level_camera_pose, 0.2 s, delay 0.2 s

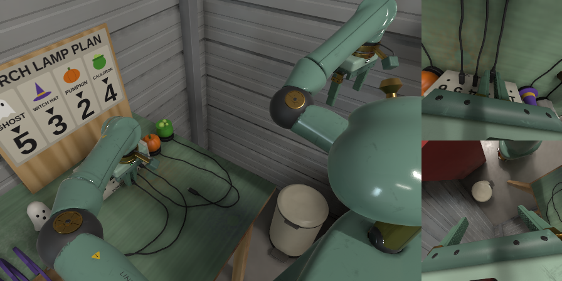R 363 439 636, 0 100 0, -81 0 -58, 110. L -250 646 505, -13 99 9, -58 -1 -81, 11. Base. Camera 1551, -1 69 72, 100 2 0
R591610409500600500419500442110 L437661376487599509442499419011 B500500500

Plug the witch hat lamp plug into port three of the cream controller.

L436663378486599509442499419000
